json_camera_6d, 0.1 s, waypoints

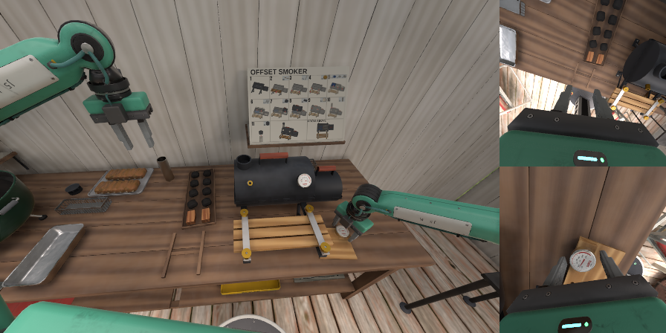R 372 257 666, 0 75 66, 48 58 -66, 66. L -290 -61 438, 0 76 65, 97 -15 18, 42. Base. Head 6 41. Camera 675, 0 -75 -66
{"right": {"position": [0.372, 0.257, 0.666], "rotation": [0.876, -0.319, 0.363, 0.483, 0.580, -0.656], "gripper": 0.066}, "left": {"position": [-0.290, -0.061, 0.438], "rotation": [-0.237, -0.635, 0.735, 0.972, -0.152, 0.181], "gripper": 0.042}, "base": [0.000, 0.000, 0.000], "head": [0.103, 0.715]}

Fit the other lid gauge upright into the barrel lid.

{"right": {"position": [0.372, 0.257, 0.666], "rotation": [0.875, -0.321, 0.362, 0.484, 0.568, -0.666], "gripper": 0.009}, "left": {"position": [-0.290, -0.061, 0.438], "rotation": [-0.237, -0.635, 0.735, 0.972, -0.153, 0.181], "gripper": 0.042}, "base": [0.000, 0.000, 0.000], "head": [0.087, 0.717]}
